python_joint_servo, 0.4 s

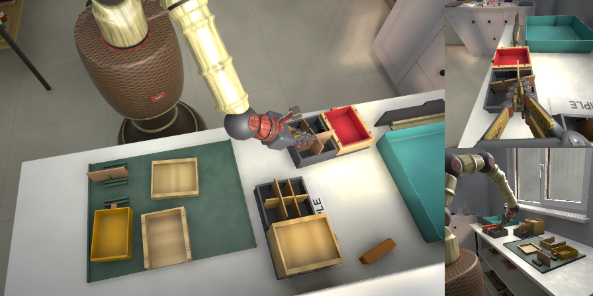R joints -6 24 45 70 74 47 55, 709 268 99, 22 73 -64, 96 -28 0, 3. Torso joints 166. Camera 939 -173 853, -40 25 -88, 55 84 -1
arm.servo_j([-0.102, 0.411, 0.788, 1.223, 1.298, 0.828, 0.963])
arm.gripper.move(0.003)
torso.move(0.166)

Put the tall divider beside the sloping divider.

arm.servo_j([-0.103, 0.414, 0.790, 1.222, 1.300, 0.825, 0.958])
arm.gripper.move(0.014)
